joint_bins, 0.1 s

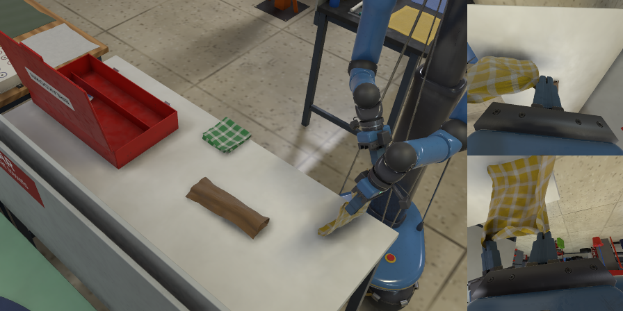R joints -30 -1 120 22 -87 -45, 414 72 229, 23 56 -79, -97 22 -13, 3. L joints -8 19 96 13 -98 -88, 592 91 217, 26 -26 -93, 94 -14 31, 2. Torso joints 827. Base. Camera 1457 400 1305, -52 -46 -72, -68 74 3

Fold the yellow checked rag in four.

125 131 127 130 129 127 14 132 128 133 129 128 129 3 128 128 128 128
